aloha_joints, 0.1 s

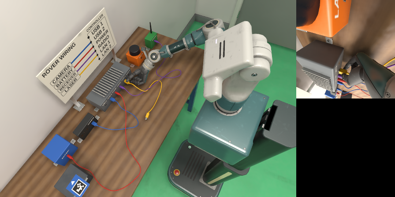R joints 58 57 -86 90 -61 27 -61, 581 -119 865, 47 88 -2, -1 -2 -100, 1, tips 13 36 123, 16 58 125, 7 45 63, -10 43 56, -22 42 51. Torso joints 713. Base. Camera 69 303 1804, 32 -35 -88, -85 -52 -11
[1.007, 0.990, -1.506, 1.575, -1.056, 0.464, -1.070, 0.01, 0.013, 0.036, 0.123, 0.016, 0.058, 0.125, 0.007, 0.045, 0.063, -0.010, 0.043, 0.056, -0.022, 0.042, 0.051, 0.713, 0.000, 0.000, 0.000]

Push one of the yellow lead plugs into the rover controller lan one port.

[1.013, 0.980, -1.501, 1.561, -1.056, 0.459, -1.068, 0.00, 0.021, 0.060, 0.113, 0.021, 0.031, 0.112, 0.007, 0.045, 0.062, -0.010, 0.042, 0.056, -0.022, 0.042, 0.051, 0.713, 0.000, 0.000, 0.000]
